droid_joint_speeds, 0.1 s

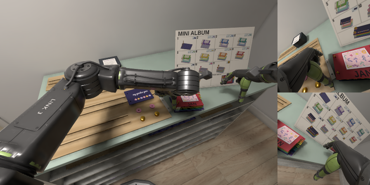R joints 86 73 -79 101 78 -62 20, 521 -366 897, 0 0 -100, 98 19 0, 96, tips 15 -12 123, 23 104 125, 6 106 126, -10 40 66, -22 39 59. L joints 87 -2 -91 88 51 -102 117, 489 -87 853, 6 -9 -99, -88 -48 -1, 70, tips 15 11 123, 15 -104 124, 6 -43 74, -10 -40 66, -21 -39 60. Torso joints 306. Base. Head 6 46. Camera 103 5 1276, 69 7 -72, 10 -100 0

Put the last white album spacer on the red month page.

[0.00, 0.00, 0.00, 0.00, 0.00, 0.00, 0.00, 0.00, 0.000, 0.000, 0.000, 0.000, 0.000, 0.000, 0.000, 0.000, 0.000, 0.000, 0.000, 0.000, 0.000, 0.000, 0.000, -0.03, 0.01, -0.03, -0.01, -0.04, 0.05, -0.03, 0.28, 0.005, 0.016, -0.008, 0.001, -0.016, -0.004, 0.000, 0.000, 0.000, -0.011, 0.002, -0.001, 0.000, 0.000, 0.000, 0.000, 0.000, 0.000, 0.00, 0.00, 0.00]
